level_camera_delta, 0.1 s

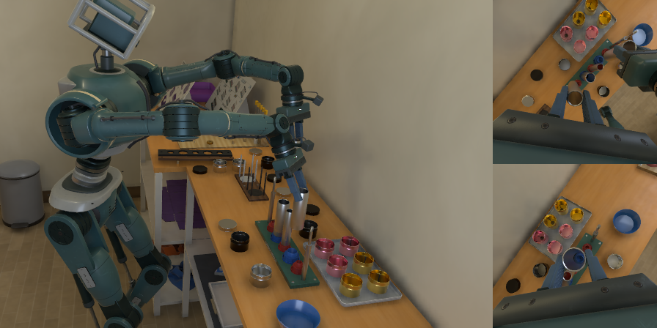R 211 589 1119, 44 86 -25, -48 -1 -88, 39. L 201 505 1291, 19 97 -17, -70 1 -72, 27. Base. Camera 830, 4 41 91, 100 -9 0

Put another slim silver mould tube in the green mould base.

R498548501501500501462 L500500500500500500473 B500500500
